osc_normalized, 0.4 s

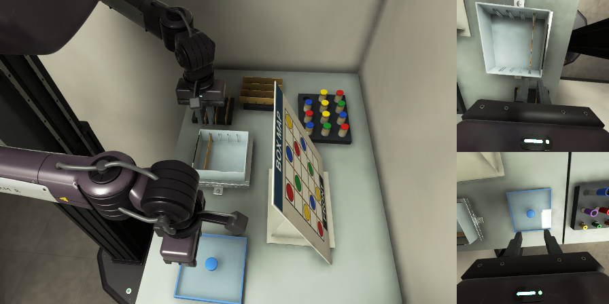R 276 -228 142, -1 0 -100, -1 -100 0, 46. L 242 124 98, 0 0 -100, -100 0 0, 16. Base. Camera 392 -420 708, -11 58 -80, 99 11 -5

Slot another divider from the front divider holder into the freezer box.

[-0.002, 0.003, 0.001, 0.000, 0.000, 0.000, 0.17, -0.083, 0.596, -0.022, 0.000, 0.000, 0.000, 0.70, 0.000, 0.000, 0.000]
